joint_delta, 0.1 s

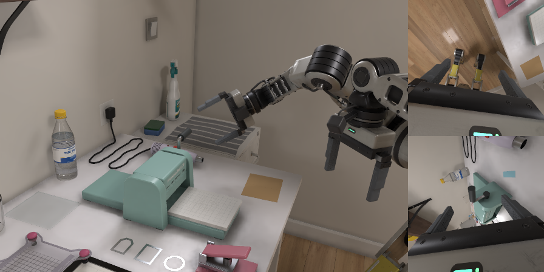R joints 129 -7 110 122 126 75 158, 437 -494 185, 86 -17 -48, -45 18 -87, 110. L joints 120 10 -83 92 -60 101 -94, 341 -23 248, 0 0 -100, 0 -100 0, 110. Torso joints 239. Camera 871 467 616, -36 -84 -41, -93 38 5

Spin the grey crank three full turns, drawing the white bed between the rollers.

R540502569523582422501500 L499500500501499499500500
